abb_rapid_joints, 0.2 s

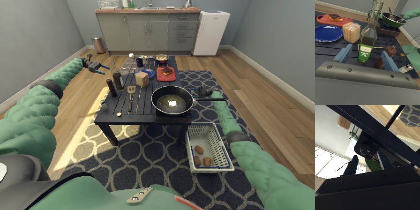R joints 46 13 -22 46 -66 99 -137, 921 -120 46, -25 97 0, -68 -18 -71, 57. L joints 68 50 -62 32 142 -103 79, 891 646 194, 8 -94 -33, -100 -9 0, 86. Torso joints 342. Camera 131 12 654, 68 15 -71, 21 -98 -1
T_ROB_R: MoveAbsJ [46.1,13.1,-21.6,45.6,-66.3,99.1,-137.0], vmax, fine, tool0;
T_ROB_R: g_MoveTo 56.6;
T_ROB_L: MoveAbsJ [68.2,50.1,-61.8,32.0,142.5,-102.7,79.1], vmax, fine, tool0;
T_ROB_L: g_MoveTo 85.5;
Set_torso [341.7];

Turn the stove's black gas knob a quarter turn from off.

T_ROB_R: MoveAbsJ [46.1,13.7,-21.5,45.6,-66.0,99.7,-137.1], vmax, fine, tool0;
T_ROB_L: MoveAbsJ [68.3,50.1,-61.8,31.9,142.4,-102.7,79.1], vmax, fine, tool0;
